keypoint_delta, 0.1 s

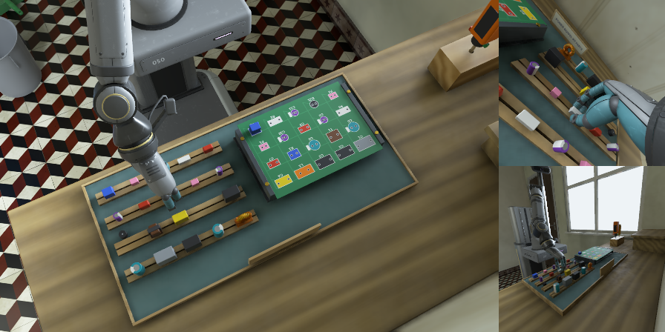R -144 762 260, 0 100 0, 45 0 -89, 10, tips 13 27 105, 20 49 106, 5 50 106. Base. Camera 796, 0 92 38, 100 -1 0

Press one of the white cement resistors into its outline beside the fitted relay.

R500499500505500492496499509t500503500i500496500m500494500 B500500500
